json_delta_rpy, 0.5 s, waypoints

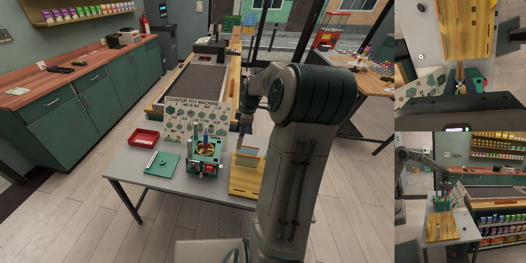R 554 -75 243, 0 0 -100, -97 24 0, 20. Base. Head -1 41. Camera 8 148 734, 75 -2 -66, -3 -100 0

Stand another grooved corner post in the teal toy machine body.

{"arm": {"position": {"x": 64.4, "y": 78.2, "z": 4.9}, "rotation": {"roll": 0.2, "pitch": -0.3, "yaw": -0.6}, "grip": 0.00}, "base": {"forward": -0.3, "left": 0.0, "turn_left": 0.0}, "head": {"pan": -0.1, "tilt": 0.0}}
